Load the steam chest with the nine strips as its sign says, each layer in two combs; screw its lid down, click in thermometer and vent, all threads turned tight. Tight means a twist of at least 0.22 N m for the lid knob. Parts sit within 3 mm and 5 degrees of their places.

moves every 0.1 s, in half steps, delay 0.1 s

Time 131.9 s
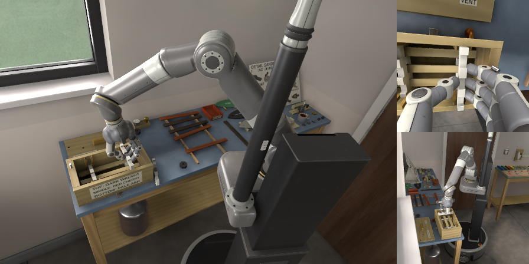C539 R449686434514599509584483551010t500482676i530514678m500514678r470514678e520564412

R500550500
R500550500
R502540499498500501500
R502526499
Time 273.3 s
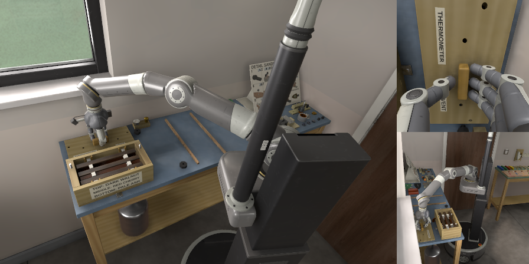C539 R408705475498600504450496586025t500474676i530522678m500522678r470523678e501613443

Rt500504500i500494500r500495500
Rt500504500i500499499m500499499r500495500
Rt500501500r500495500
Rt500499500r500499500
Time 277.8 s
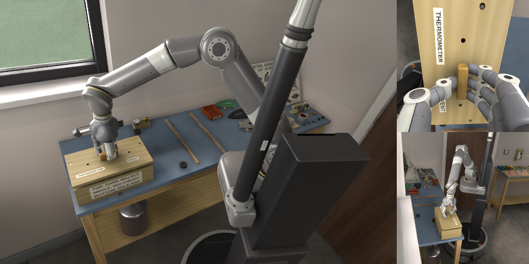C539 R434678426497600505450494586015t500479675i530516678m500516678r470516678e524564426

hold
R501504502
R501510502
R500514500
R502512499
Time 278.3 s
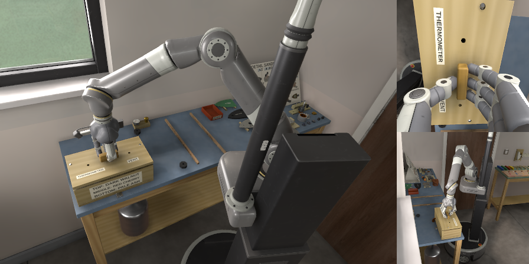C539 R433680426497600505450494586015t500479675i530516678m500516678r470516678e523564426

R502506499
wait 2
R500502500t500511496i500493497m500494498r500495498
Rt500499500i500499500m500499500r500499500
Rt500498500i500502500m500502500r500502500
Rt500497500i500503500m500503500r500503500
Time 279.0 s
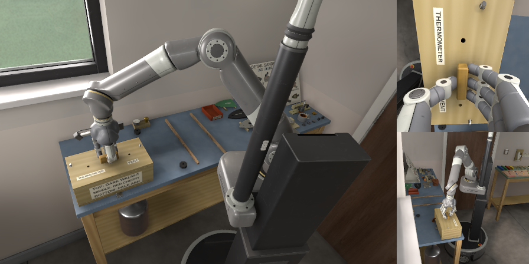C539 R434681426497600505450494586016t500478675i530516678m500516678r470517678e523565426

R502502499t500497500i500504500m500504500r500504500
Rt500492500i500511500m500510500r500510500
Rt500493500
Rt500496500m500507500r500507500
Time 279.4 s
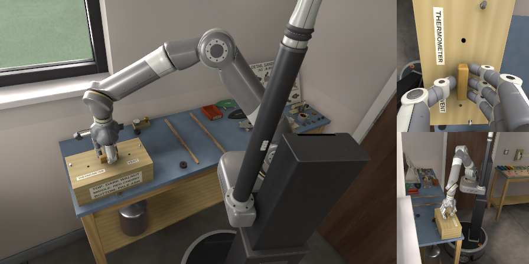C539 R434681426497600505450494586024t500474675i530521678m500521678r470521678e523565426

hold
Rm500502500
Rr500501500
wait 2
R500476500
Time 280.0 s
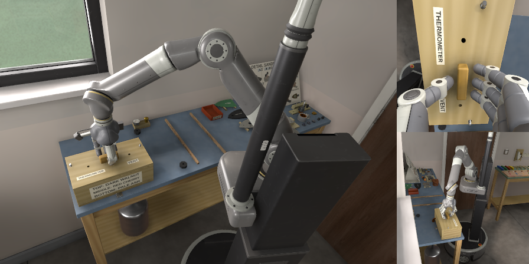C539 R434681426497600505450494586036t500469676i530529678m500529678r470528678e523565426

R503454501
R514442504500496500500
R525446509500490500500
R551470515499478498500
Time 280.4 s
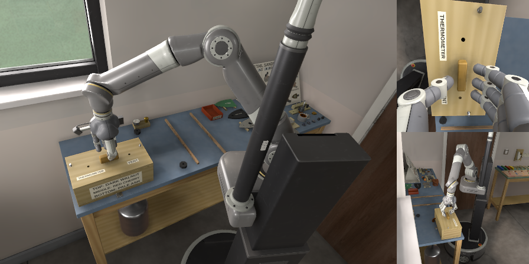C539 R435673427496600505449494586036t500469676i530529678m500529678r470528678e526561425

R574498519499468498500
R584512525499464498500
R586514524499464498500
R586516524498464496500
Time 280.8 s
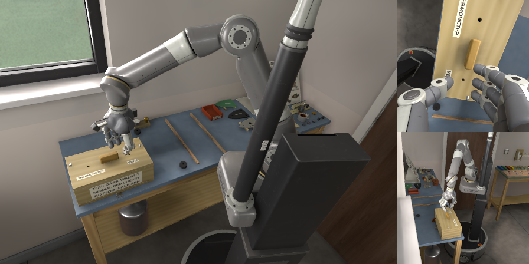C539 R449670431496600504432494573036t500469676i530529678m500529678r470529678e538554427

R584516525499462498500
R584516525499462498500
R587516526501464497500
R586518524499464498500
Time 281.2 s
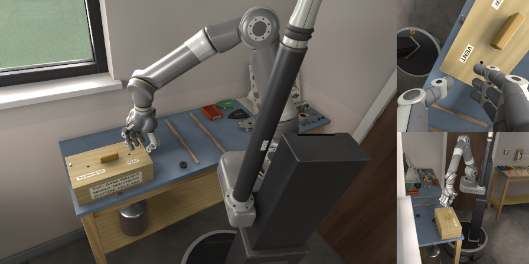C539 R468674436496600502414495550036t500469676i530529678m500529678r470529678e551548428

R584518525499464498500
R584518525499464498500
R586518524499464498500
R586526524501464497500
